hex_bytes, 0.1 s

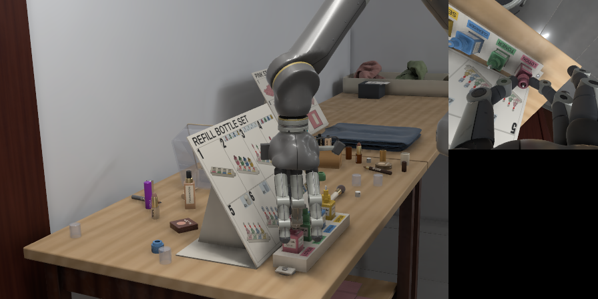R 126 439 1226, 0 100 0, 3 0 -100, 20, tips 0 -23 175, 30 95 176, 0 21 178, -30 95 176. Base. Camera 543, -1 24 97, 100 3 0

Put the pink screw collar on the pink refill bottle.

80281281C7FD804982F87800800800800800800800800800800800800800800800
